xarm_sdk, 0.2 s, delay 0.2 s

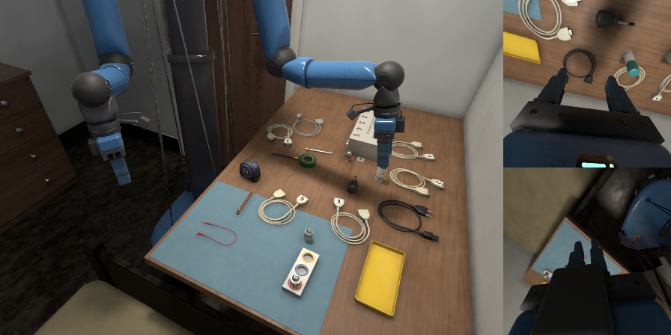R 449 -163 180, 21 9 -97, -93 -29 -23, 16. L 426 548 168, 22 14 -97, -83 55 -10, 68. Base. Camera 1064 88 692, -77 9 -64, 12 99 0
right.set_servo_cartesian([449.3, -162.6, 180.4, -166.8, 1.5, -72.2])
right.set_gripper_position(143)
left.set_servo_cartesian([425.6, 548.0, 168.4, -173.9, 13.9, -122.2])
left.set_gripper_position(615)
base.move(0.0, 0.0, 0.0)

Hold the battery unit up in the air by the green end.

right.set_servo_cartesian([470.2, -133.6, 183.4, -169.6, -2.4, -49.4])
left.set_servo_cartesian([374.3, 631.3, 178.6, -184.2, 14.5, -142.4])
base.move(0.1, 0.1, 0.0)
